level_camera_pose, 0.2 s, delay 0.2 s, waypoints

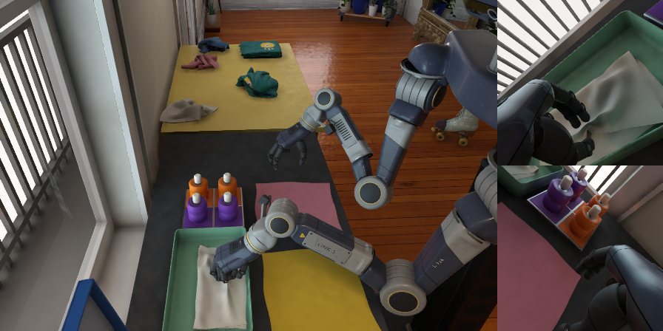R 129 745 1010, 0 100 0, -98 0 -20, 70, tips 15 4 124, 24 90 126, 6 89 125, -10 40 66, -22 39 59. L -42 806 622, 0 100 0, 100 0 5, 21, tips 15 -29 124, 24 -65 125, 6 -65 125, -10 -41 66, -22 -39 60. Base. Camera 848, 0 60 80, 100 0 0
R532686503500600500402500480070t500500500i500500500m500500500r500500500l500500500 L490701406500600500600500505021t500500500i500500500m500500500r500500500l500500500 B500500500

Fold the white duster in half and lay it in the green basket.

R532686503500600500402500481070i500500499r500500499l501501499 L489699404499600500600501505021r500500499l500500499
